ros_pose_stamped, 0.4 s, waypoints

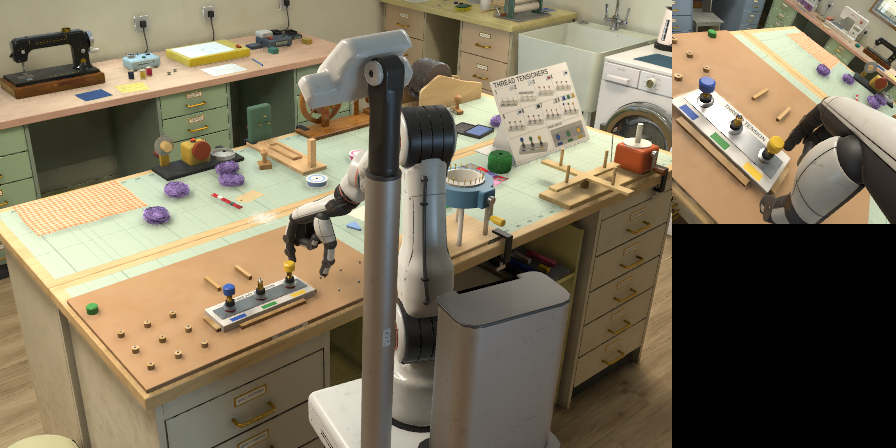R 554 25 108, -6 11 -99, 88 48 0, 49, tips 21 20 176, 20 118 178, 9 61 105, -14 57 94, -30 55 84. Base. Camera -973 645 1042, 81 -37 -45, -41 -91 0
pose: {position: {x: 0.5540, y: 0.0255, z: 0.1075}, orientation: {x: -0.511, y: -0.857, z: -0.034, w: 0.053}}
gripper: {position: 0.0486}
thumb: {thumb_x: 0.0212, thumb_y: 0.0197, thumb_z: 0.1762}
index: {index_x: 0.0198, index_y: 0.1180, index_z: 0.1783}
middle: {middle_x: 0.0092, middle_y: 0.0613, middle_z: 0.1048}
ring: {ring_x: -0.0140, ring_y: 0.0572, ring_z: 0.0938}
little: {little_x: -0.0300, little_y: 0.0554, little_z: 0.0842}
base: {forward: 0.0000, left: 0.0000, turn_left: 0.000}

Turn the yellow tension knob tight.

pose: {position: {x: 0.5265, y: 0.0305, z: 0.1070}, orientation: {x: -0.511, y: -0.858, z: -0.033, w: 0.052}}
gripper: {position: 0.0453}
thumb: {thumb_x: 0.0213, thumb_y: 0.0199, thumb_z: 0.1762}
index: {index_x: 0.0208, index_y: 0.1110, index_z: 0.1783}
middle: {middle_x: 0.0092, middle_y: 0.0617, middle_z: 0.1042}
ring: {ring_x: -0.0141, ring_y: 0.0572, ring_z: 0.0939}
little: {little_x: -0.0297, little_y: 0.0553, little_z: 0.0841}
base: {forward: -0.0002, left: -0.0001, turn_left: 0.000}
